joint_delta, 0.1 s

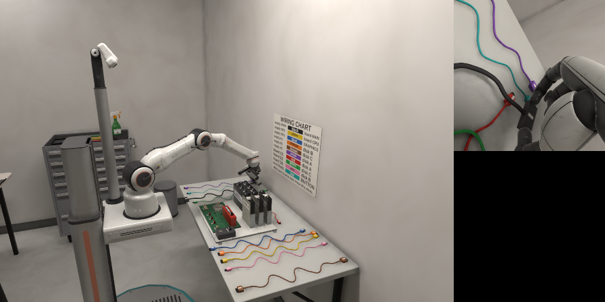R joints -18 65 56 -114 -40 69, 835 357 40, 45 1 -89, 1 100 2, 28, tips 23 33 158, 24 100 158, 9 64 89, -15 61 79, -31 59 72. Torso joints 535. Base. Camera 26 -1247 814, 33 90 -29, 94 -35 -1

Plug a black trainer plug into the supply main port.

R500508490500496505485t503522493i503480492m500500500r500500500l501500500 B500500500
